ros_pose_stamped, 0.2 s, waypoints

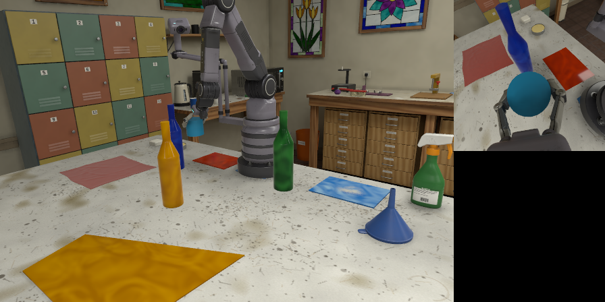R 228 -145 227, -23 -71 -67, -96 28 4, 64. Camera 1031 778 481, -70 -66 -29, -68 74 -5
pose: {position: {x: 0.2283, y: -0.1448, z: 0.2275}, orientation: {x: 0.555, y: -0.724, z: 0.230, w: 0.338}}
gripper: {position: 0.0636}

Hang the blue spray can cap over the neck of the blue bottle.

pose: {position: {x: 0.2224, y: -0.2057, z: 0.3085}, orientation: {x: 0.572, y: -0.715, z: 0.248, w: 0.316}}
gripper: {position: 0.0610}
